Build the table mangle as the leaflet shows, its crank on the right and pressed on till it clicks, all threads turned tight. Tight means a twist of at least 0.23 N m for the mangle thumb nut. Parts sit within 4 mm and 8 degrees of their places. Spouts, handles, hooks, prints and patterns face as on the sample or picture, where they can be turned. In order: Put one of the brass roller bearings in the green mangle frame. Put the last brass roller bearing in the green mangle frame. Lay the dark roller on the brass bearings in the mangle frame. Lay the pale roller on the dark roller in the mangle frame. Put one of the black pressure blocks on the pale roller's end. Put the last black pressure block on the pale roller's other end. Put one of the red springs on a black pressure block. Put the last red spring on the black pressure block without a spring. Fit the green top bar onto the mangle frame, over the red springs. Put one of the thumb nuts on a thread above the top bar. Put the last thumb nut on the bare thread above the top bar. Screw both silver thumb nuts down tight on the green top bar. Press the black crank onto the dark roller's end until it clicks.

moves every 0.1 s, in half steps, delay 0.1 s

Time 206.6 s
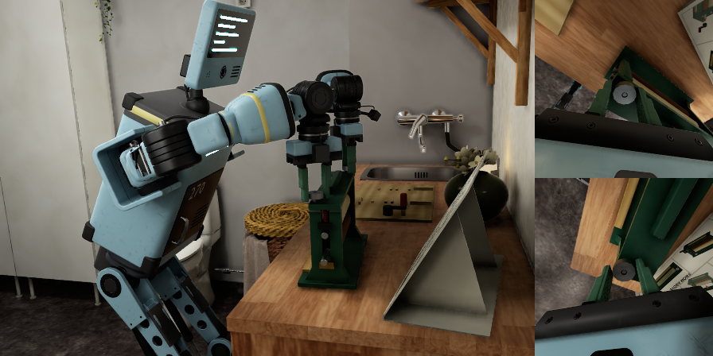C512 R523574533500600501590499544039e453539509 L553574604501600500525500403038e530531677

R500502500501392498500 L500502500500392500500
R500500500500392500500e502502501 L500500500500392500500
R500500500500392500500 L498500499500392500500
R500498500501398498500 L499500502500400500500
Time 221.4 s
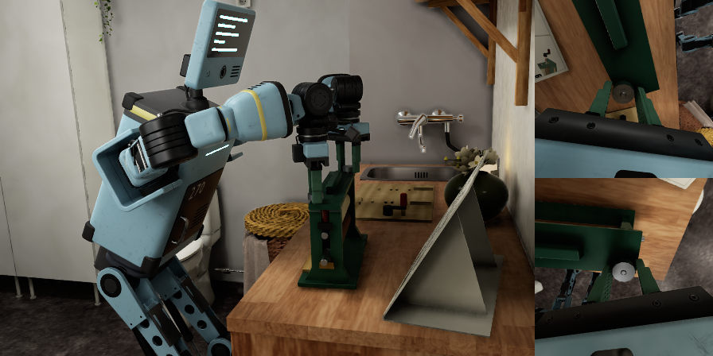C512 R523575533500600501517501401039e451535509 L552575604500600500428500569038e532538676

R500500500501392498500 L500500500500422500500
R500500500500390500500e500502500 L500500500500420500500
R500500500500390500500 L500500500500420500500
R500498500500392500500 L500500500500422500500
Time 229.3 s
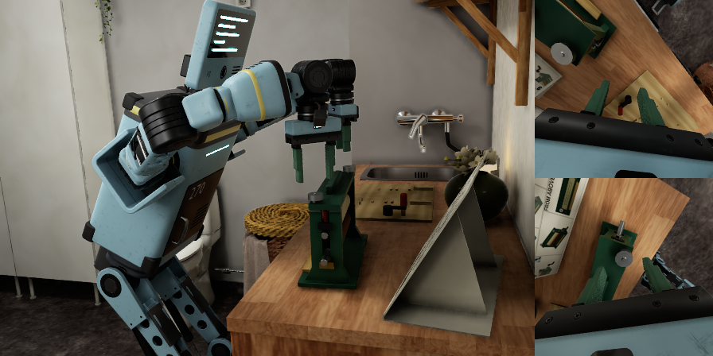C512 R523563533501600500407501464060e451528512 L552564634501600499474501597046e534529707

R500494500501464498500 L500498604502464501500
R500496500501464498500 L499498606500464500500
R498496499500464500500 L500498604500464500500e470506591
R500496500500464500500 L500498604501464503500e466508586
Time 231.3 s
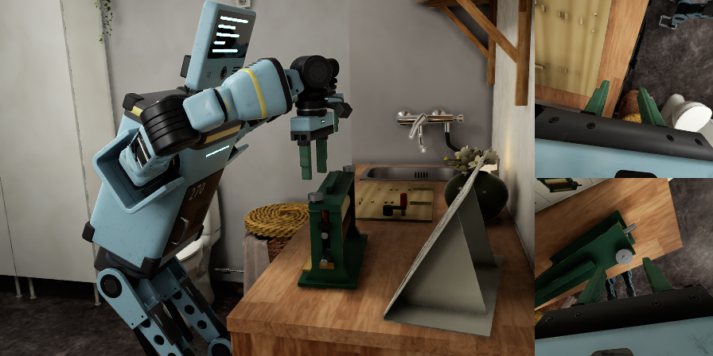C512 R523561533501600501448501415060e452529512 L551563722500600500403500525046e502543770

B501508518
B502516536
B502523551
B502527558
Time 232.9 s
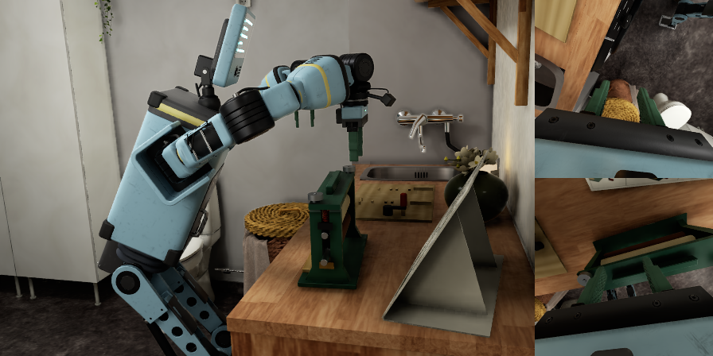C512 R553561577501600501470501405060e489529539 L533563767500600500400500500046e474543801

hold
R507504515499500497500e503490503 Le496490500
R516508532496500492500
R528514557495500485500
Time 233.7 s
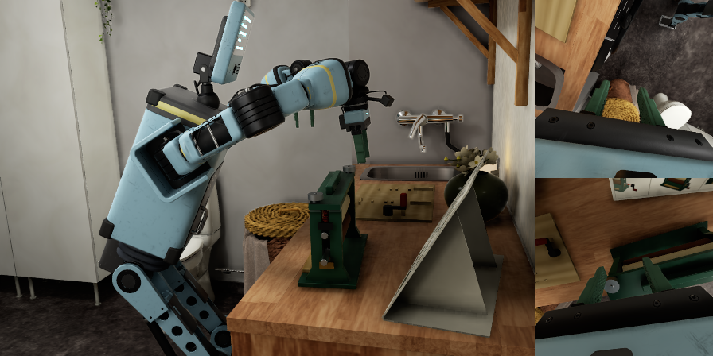C512 R561565594515599496470501405060e496527546 L533563767500600500400500500046e473542801

R545530591494500476500e538490559
R544536589494500476500
R543540586492500476500
R542550582492500476500
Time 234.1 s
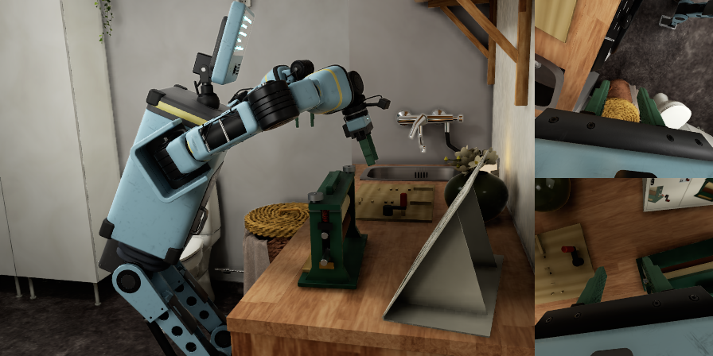C512 R571572614532594490470501405060e505525559 L533563767501600500400501500046e473542801

R541554579494500476500
R538558576494498476500
R538560576492498476500
R538560576492500476500
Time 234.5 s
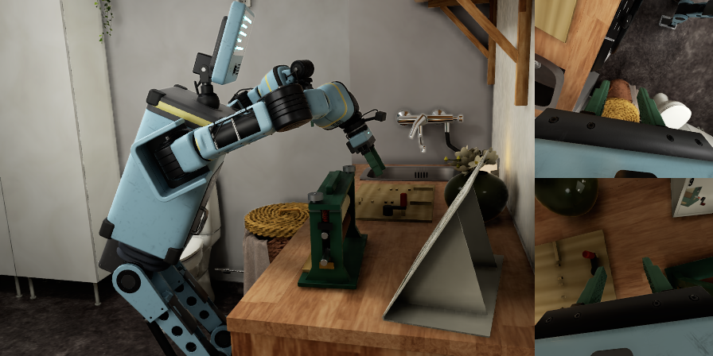C512 R580583632549586485471500404060e513529574 L533563767501600500400501500046e473542801

R536558575494500476500e526526586
R532554569493500478500e519530580
R528546557494500481500e515532569
R520532539497500486500
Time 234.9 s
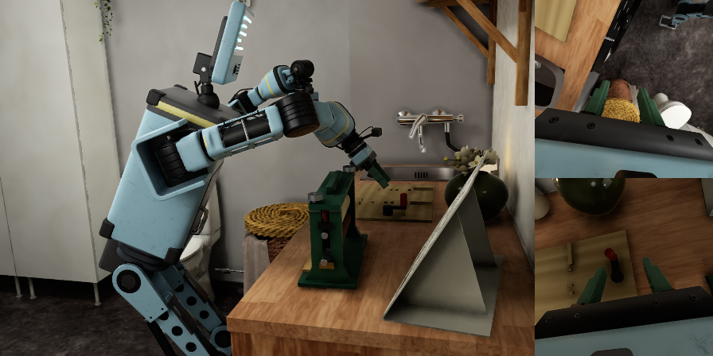C512 R588596648562576481471500404060e519535592 L533563767501600500400501500046e473542801

R512518524499500491500
R507506509500500496500
hold
hold
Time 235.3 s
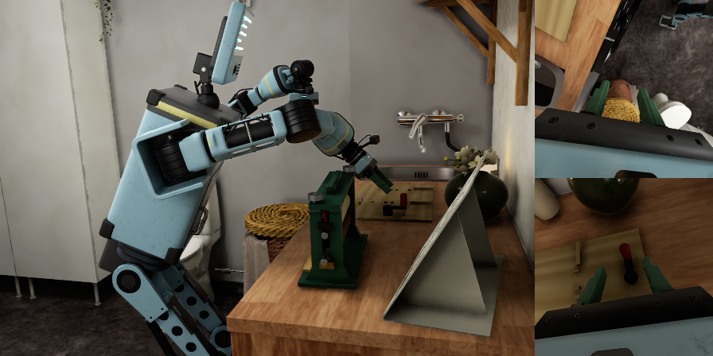C512 R591601654568571480470501404060e520539600 L533563767501600500400501500046e473542801

hold
R499514497500500500486
R500532496
R498550495498500499500
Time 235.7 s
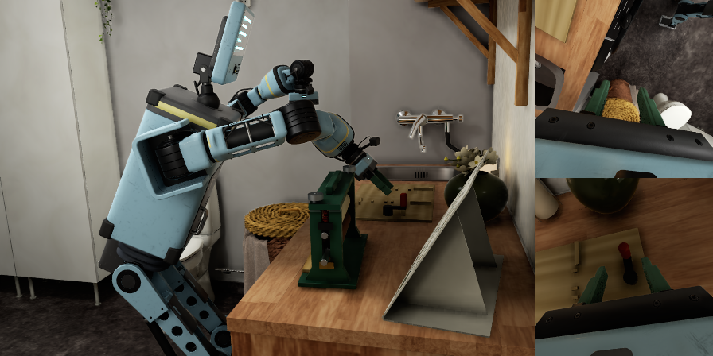C512 R591603654568571479471500404050e520540600 L533563767501600500400501500046e473542801

R498556495
R499552497
R501542498
R498532499
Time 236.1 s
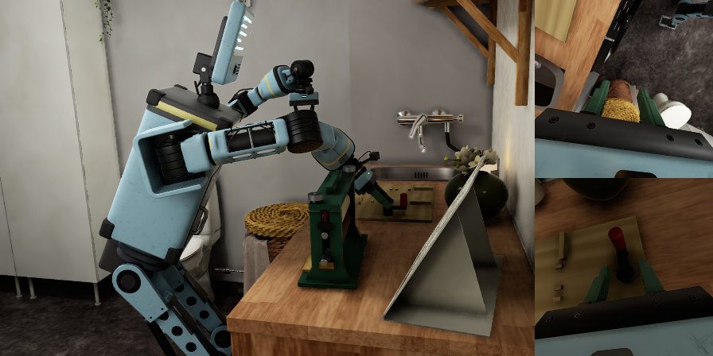C512 R591614653568570479471500404046e521546600 L533563767501600500400501500046e473542801

R498524499
R500514500
hold
hold
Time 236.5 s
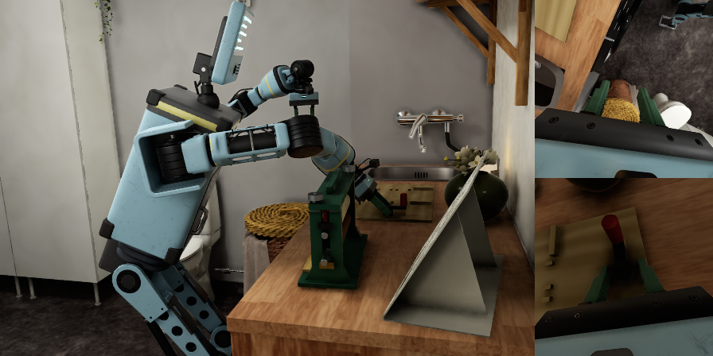C512 R590619653568570479471500404046e522550601 L533563767501600500400501500046e473542801

R500498500500502500460
R500498500500502500460
R500500500500500500464
hold
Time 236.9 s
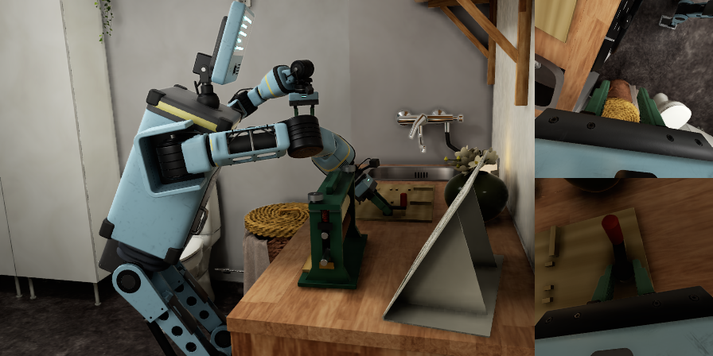C512 R591619653568570478470500405029e522550601 L533563767501600500400501500046e473542801

hold
hold
R500484500 L501500485497500501496
R500464500 L502498465494500500500
R500444496501502503500e495462492 L507496436489500500500
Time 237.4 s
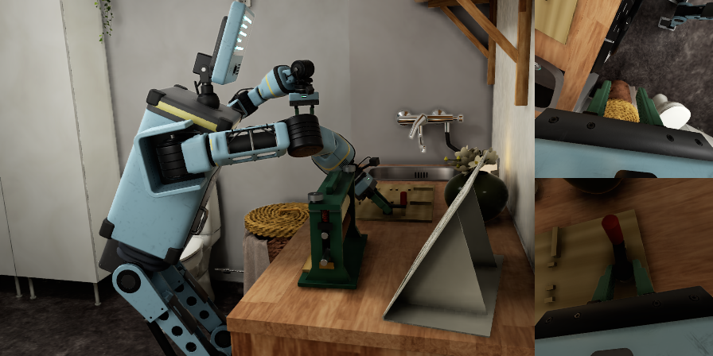C512 R591616653568570479470500405029e522549601 L534563764500600498400500500042e474542801

R494434487502504505500e493454485 L509496412485500501500
R488434470504510512500 L510496399483500500500
R480444450508518520500 L509494395483500500500
R475446440510522525500 L510494393481500499500e538476473
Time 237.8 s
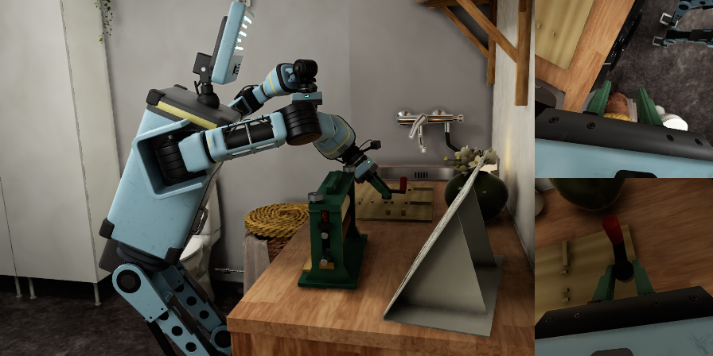C512 R588603648562575477465500406029e520540597 L536562745500599488400500500042e480538798

R472448436512522526500 L510494393481500499500e538478472
R470448436514524526500 L509494395481500499500e539480470
R470448436514524526500 L511494395480500501500e540480466
R472448436516524525500 L512494393480500501500e542480462
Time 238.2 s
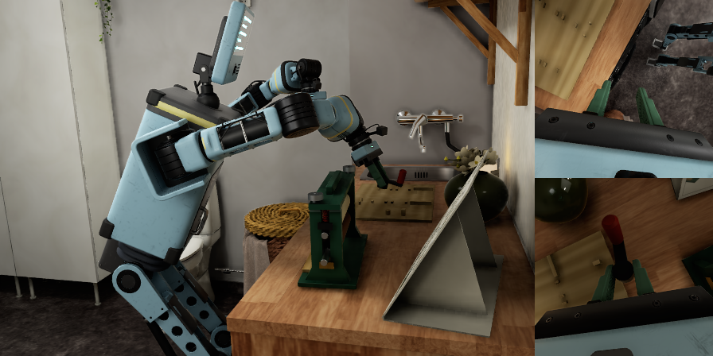C512 R582592634542588476449501414029e518534585 L538560722501597475400501500042e489533791

R472446436516524525500 L510494393483500500500e542482460
R472446438517524523500 L509492395483500500500e541484460
R471446440520524522500 L511494395481500499500
R473448441520524522500 L513494396481500499500
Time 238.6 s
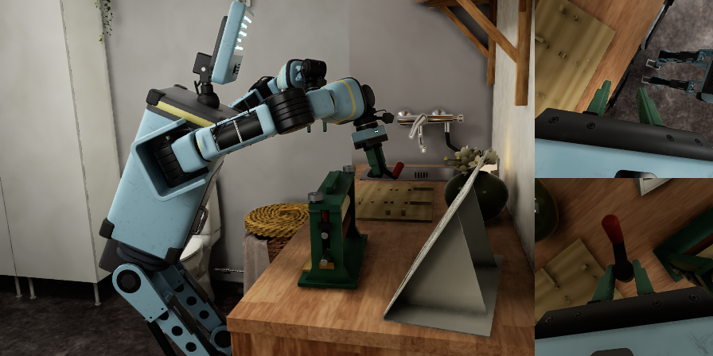C512 R576580621521596483434501424029e514530574 L540559699500593462400500500042e498529782

R474446439520524522500 L510494397481500499500
R474446439522524521500 L509494407483500500500e534492455
R473448441523524519500 L509494424487500500500e527494461
R474454439522522517500 L506494449492500499500e516494474
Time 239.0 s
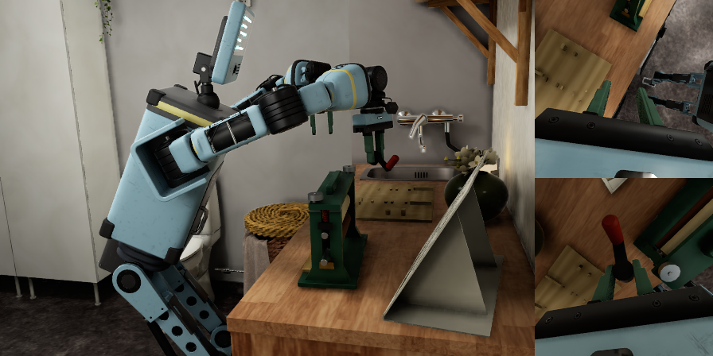C512 R570568608503600497422501438029e509528564 L543558677500587451400500501042e507527772

R472458436524522515500 L503498469494500500500
R471464434524524515500 L500498487
R472470432524524515500 L500500496498500499500
R471478429527524514500 L500500500
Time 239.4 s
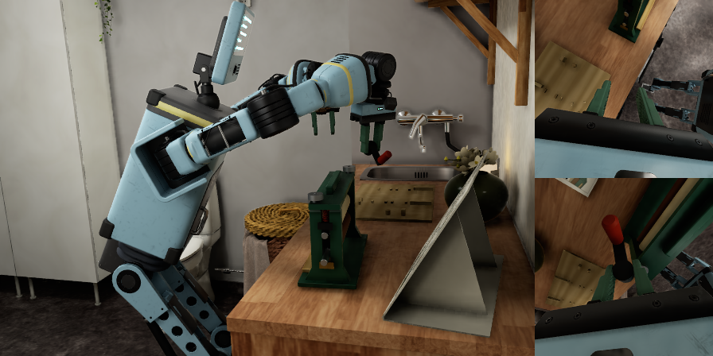C512 R564559593493599515412501453029e503529554 L543557671500585448400500501042e510527767

R471482428527524512500
R473482424527524512500
R472482426526522510500
R472482426527522508500
